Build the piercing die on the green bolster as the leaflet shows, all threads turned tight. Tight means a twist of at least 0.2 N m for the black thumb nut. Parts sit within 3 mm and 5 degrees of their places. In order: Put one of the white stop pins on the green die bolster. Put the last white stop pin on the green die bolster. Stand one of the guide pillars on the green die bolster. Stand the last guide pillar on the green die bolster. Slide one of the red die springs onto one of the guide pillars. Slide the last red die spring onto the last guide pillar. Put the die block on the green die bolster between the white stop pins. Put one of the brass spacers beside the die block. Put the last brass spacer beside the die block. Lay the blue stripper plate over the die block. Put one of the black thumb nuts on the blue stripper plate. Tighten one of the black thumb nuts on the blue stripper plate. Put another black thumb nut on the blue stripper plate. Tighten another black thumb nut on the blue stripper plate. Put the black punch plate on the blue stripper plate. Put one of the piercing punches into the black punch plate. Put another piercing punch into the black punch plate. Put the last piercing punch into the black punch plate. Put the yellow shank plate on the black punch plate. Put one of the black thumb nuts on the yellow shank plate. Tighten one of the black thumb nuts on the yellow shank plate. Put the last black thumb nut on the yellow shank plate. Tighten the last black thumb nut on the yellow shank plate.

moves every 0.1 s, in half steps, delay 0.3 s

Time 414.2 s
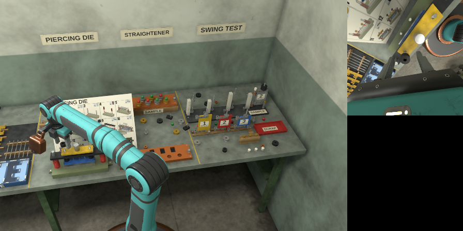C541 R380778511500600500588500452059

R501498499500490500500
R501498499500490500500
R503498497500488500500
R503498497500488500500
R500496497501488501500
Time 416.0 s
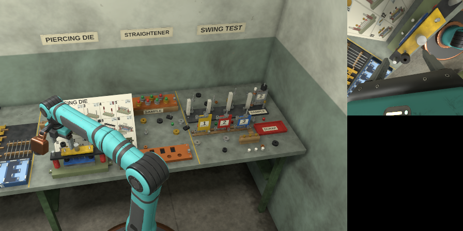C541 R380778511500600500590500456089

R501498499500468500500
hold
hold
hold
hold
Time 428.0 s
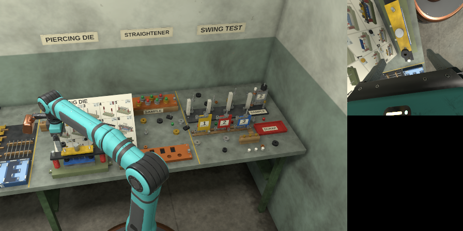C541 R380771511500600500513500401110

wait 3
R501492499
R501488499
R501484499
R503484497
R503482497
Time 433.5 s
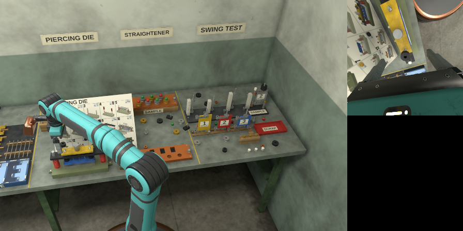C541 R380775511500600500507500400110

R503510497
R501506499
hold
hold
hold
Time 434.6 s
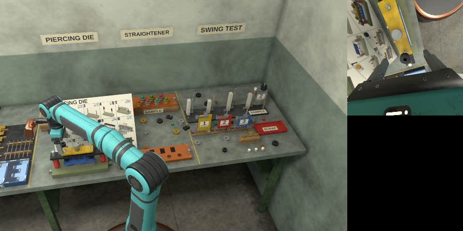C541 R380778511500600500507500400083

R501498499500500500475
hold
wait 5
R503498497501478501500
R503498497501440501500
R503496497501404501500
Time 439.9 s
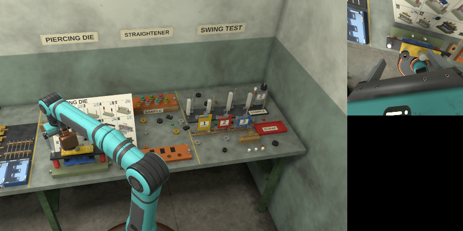C541 R380773511499600500579501561109

R501482499
R503482497
R503482497
R503482497
R500484497
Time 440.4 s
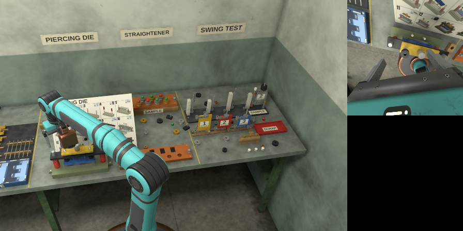C541 R380770511499600500579501561109

R500484497
hold
R501492499
hold
hold
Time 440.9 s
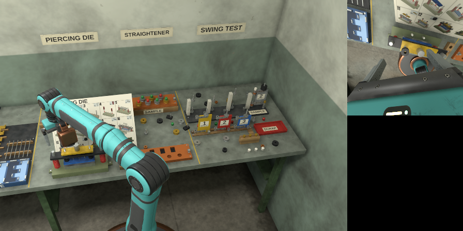C541 R380767511499600500579501561109

hold
R501498499500522500500
R501498499500558500500
R501498499500594500500
R501498499500614500500
R503498497500622500500
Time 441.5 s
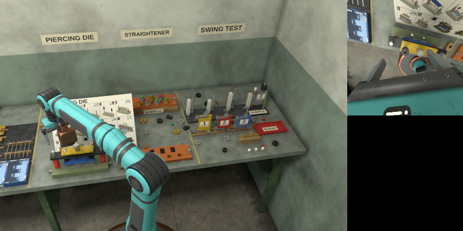C541 R380767511499600500580501559109

R501498499500484500500
hold
hold
hold
hold
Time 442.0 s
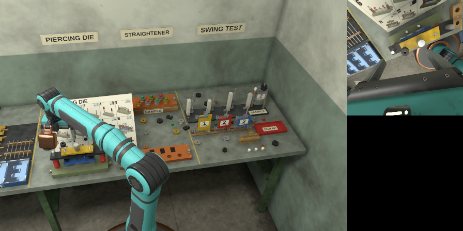C541 R380767511500600500600500499109

R501498499500480500500
R501498499500468500500
R501498499500456500500
R502498496500452500500
R502498496501450501500
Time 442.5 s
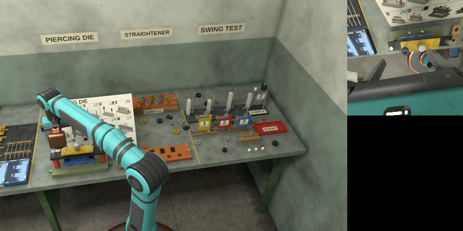C541 R380767511499600500595500532109

R502498496501452501500
R501496499500466500500
R501498499500480500500
hold
R501498499
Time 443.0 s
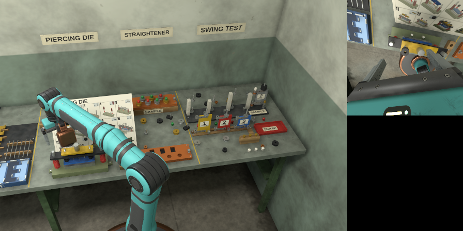C541 R380767511499600500579501561109

hold
hold
R501500499
R501504499
R501510499
R501512499
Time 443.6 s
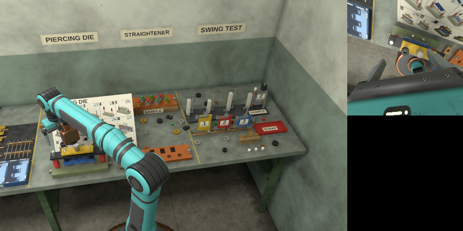C541 R380767511499600500574501568109

R501514499
R500512497
R500514497
R503514497
R503514497
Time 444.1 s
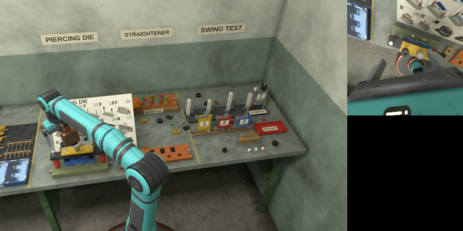C541 R380769511499600500574501568109

R501512499
R501512499
R501512499
R501514499
R501514499
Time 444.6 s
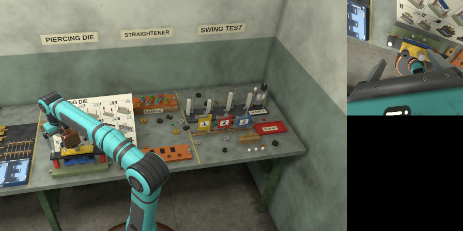C541 R380772511499600500574501568109

R501514499
R501512499
R501512499
R501512499
R501510499
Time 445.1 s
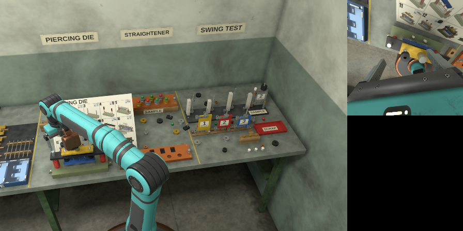C541 R380776511499600500574501568109

hold
hold
hold
hold
R500498497500500500460
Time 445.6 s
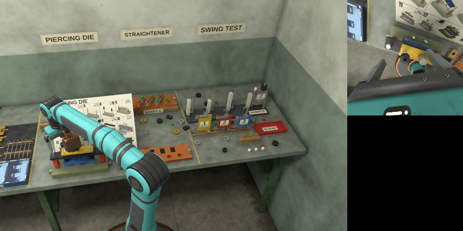C541 R380778512499600500574501568109

R500498497500500500460
R500498497500500500460
R501498499500500500460
R503498497500500500460
R503498497500500500460
R501498499501500499471
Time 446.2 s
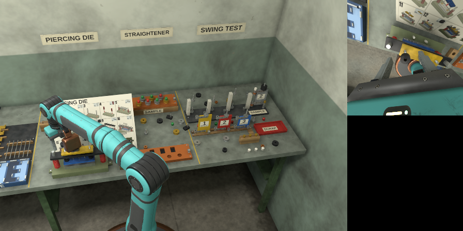C541 R380778511499600500574501568059

hold
hold
hold
hold
hold
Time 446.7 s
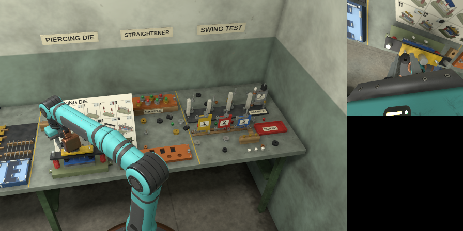C541 R380778511500600500574500568025

hold
hold
R502498496
R500498494
hold
hold
hold
R501496499500500500500
R501494499
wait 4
R501496499
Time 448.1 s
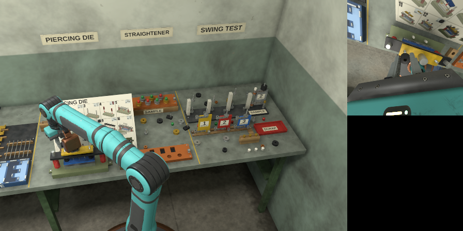C541 R380778511500600501574500568025

hold
hold
R501498499500500500540
R501498499500500500540
R501498499500500500540
R501498499500500500540
R501498499500500500540
R501498499500500500524
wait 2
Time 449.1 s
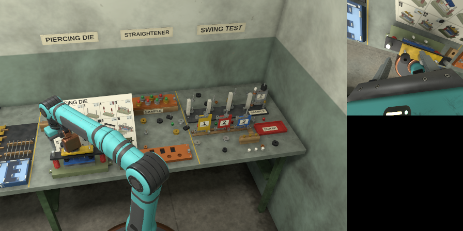C541 R380778511500600500574500568085

hold
R503494497
R503488497
R503484497
R501482499
R501482499
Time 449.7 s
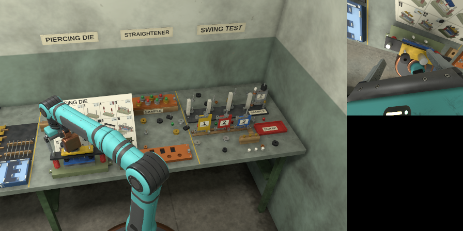C541 R380778511500600500574500568109

R501482499
R501482499
R501482499
R501484499
R500484497
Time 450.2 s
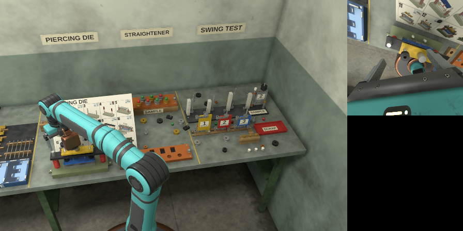C541 R380774511500600500574500568109

R500482497
R501482499
R501482499
R503482497
R503482497
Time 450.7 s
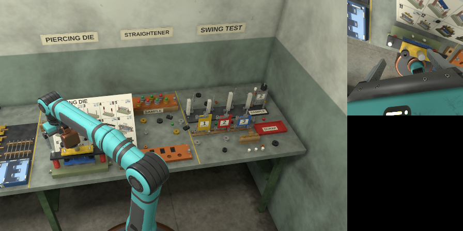C541 R380771511500600500574500568109

R501482499
R501484499
R501484499
hold
hold
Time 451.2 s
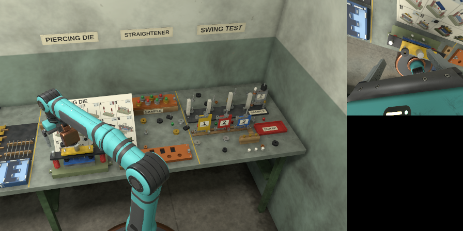C541 R380768511500600500574500568109

hold
hold
R501498499500506500500
R501498499500540500500
R501498499500580500500
R501496499500610500500
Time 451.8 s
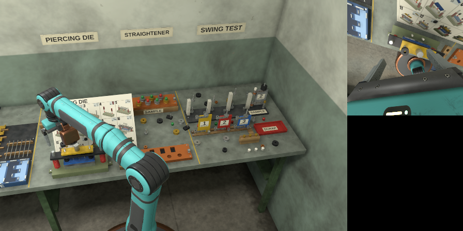C541 R380767511500600500574500568109

R501496499500624500500
R501498499500628500500
R501498499500484500500
hold
hold
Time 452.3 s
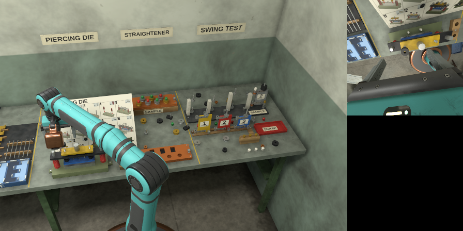C541 R380767511500600500599500513109

hold
hold
R501498499500480500500
R501498499500466500500
R501498499500454500500
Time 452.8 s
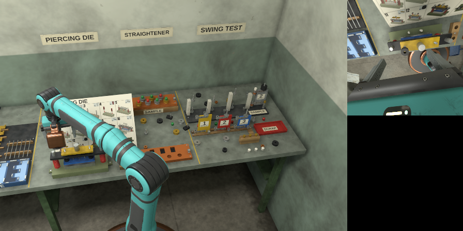C541 R380767511500600500596500528109

R501498499500450500500
R500498497501450501500
R502498496501452501500
R503498497500466500500
hold
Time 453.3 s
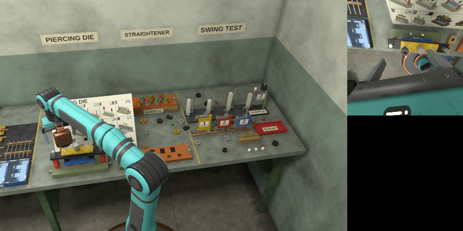C541 R380767512500600500586500551109

R501498499
hold
hold
hold
R501502499
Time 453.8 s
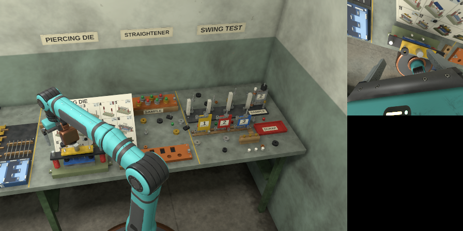C541 R380767511500600500575500566109

R501508499
R501512499
R501512499
R501512499
R501512499
R500514497
R500514497
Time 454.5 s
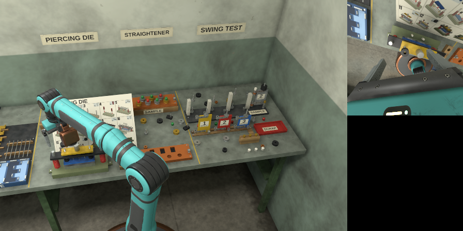C541 R380769511500600500575500566109

R500514497
R501512499
R501512499
R501512499
R501514499
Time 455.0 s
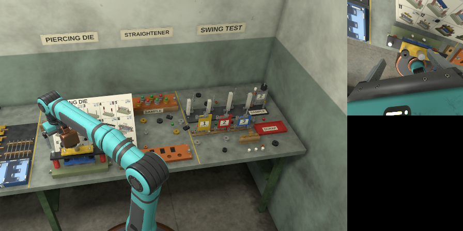C541 R380772511500600500575500566109

R501514499
R501514499
R503512497
R503512497
R501512499
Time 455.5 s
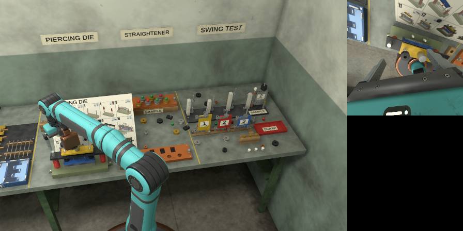C541 R380775511500600500575500566109

hold
hold
hold
hold
R502498496501500501460
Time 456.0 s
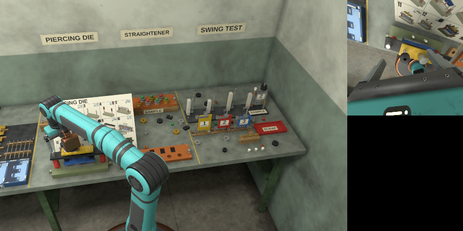C541 R380778511500600500575500566109

R502498496501500501460
R503498497500500500460
R501498499500500500460
R500498500500500500460
R501498499500500500460
R501498499500500500473
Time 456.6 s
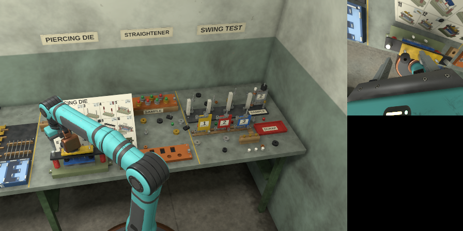C541 R380778511500600500575500566067

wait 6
R501498499500498500500
R501498499500496500500
hold
hold
hold
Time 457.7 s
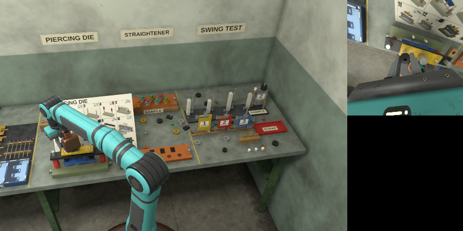C541 R380778511500600500575500567025

R501496499
R501494499
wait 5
R501498499500500500540
R501498499500500500540
R501498499500500500540
R501498499500500500540
R501498499500500500538
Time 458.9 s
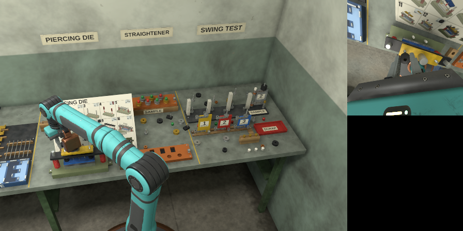C541 R380778511500600500574500568032

hold
hold
hold
hold
R503494497
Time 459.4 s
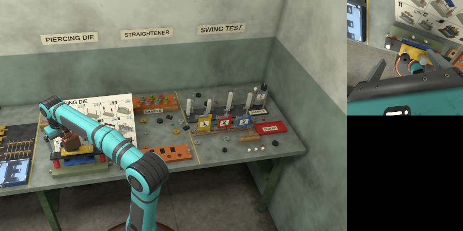C541 R380778512500600500574500568110

R503488497
R503484497
R501482499
R501482499
R501482499
R500484497
R500484497
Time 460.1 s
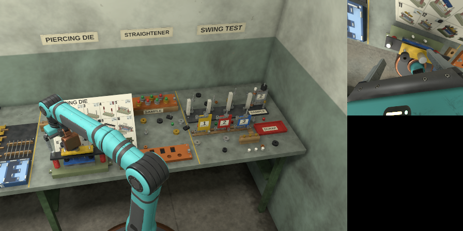C541 R380776511500600500574500568110

R501484499
R503482497
R503482497
R503482497
R501482499
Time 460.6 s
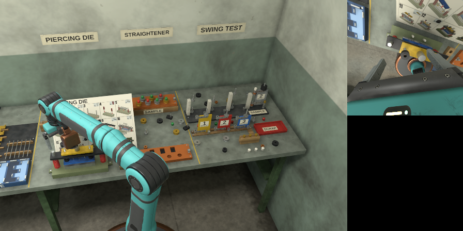C541 R380773511500600500574500568110

R501482499
R501482499
R501484499
R501484499
R501484499
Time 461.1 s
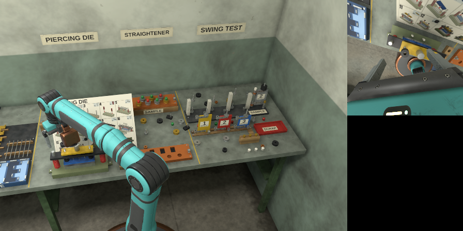C541 R380769511500600500574500568110

R503486497
hold
hold
hold
hold
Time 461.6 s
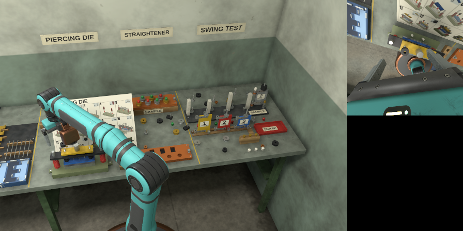C541 R380767511500600500574500568110

R500498497500522500500
R499498499500560500500
R500498500500596500500
R501498499500616500500
R501498499500624500500
R503498497500628500500
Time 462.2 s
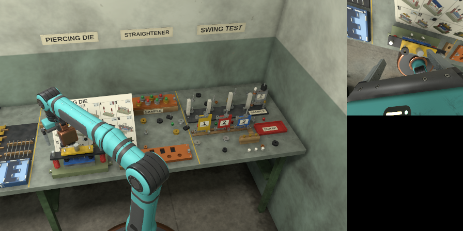C541 R380767511500600500581500559110

R501498499500464500500
hold
hold
hold
hold
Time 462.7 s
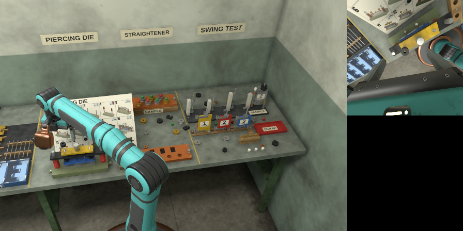C541 R380767511500600500599499488110

R501498499500478500500
R501498499500466500500
R501498499500454500500
R501498499500450500500
R501498499501450501500
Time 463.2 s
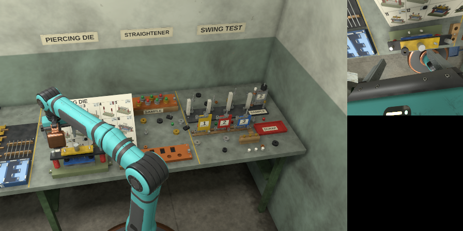C541 R380767511500600500595500531110

R501498499501452501500
R503498497500466500500
hold
hold
hold
